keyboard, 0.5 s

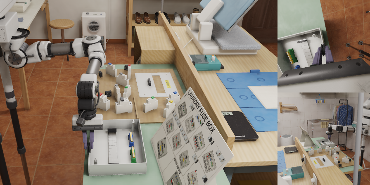R -161 792 952, 3 98 -21, -100 1 -10, 12. Base. Camera 881, 2 50 87, 100 -4 0

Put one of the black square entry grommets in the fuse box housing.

> d1 f9 w1 i2 x12
